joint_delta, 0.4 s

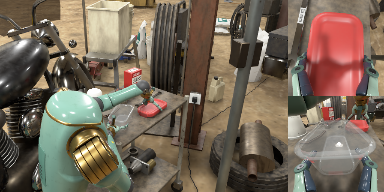R joints 37 -17 -80 82 -35 -43 147, 333 313 726, 65 74 -19, 75 -66 1, 71, tips 0 -42 97, 0 41 97. L joints 54 43 -22 72 32 -76 120, 559 397 721, 48 24 -84, 46 -89 1, 83, tips 0 53 94, 0 -53 94. Torso joints 192. Camera -108 -757 1450, 42 79 -45, 89 -46 3

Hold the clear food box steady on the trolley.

R500500500500500500500512t500492500i500508500 L500500500499500500500500t500515490i500486491
